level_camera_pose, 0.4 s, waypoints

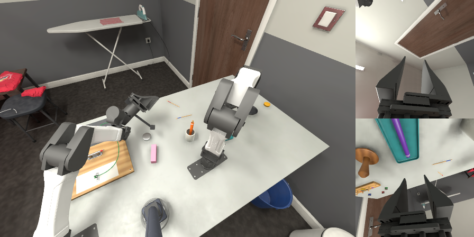R 229 522 492, -31 86 41, -91 -14 -38, 44. L -108 454 513, 69 -41 60, -35 54 76, 44. Camera 642, 0 76 65, 100 0 0
R557630373469586541409486462044 L473613378569459560465554576044

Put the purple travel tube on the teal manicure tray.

R554623376469586541409486462044
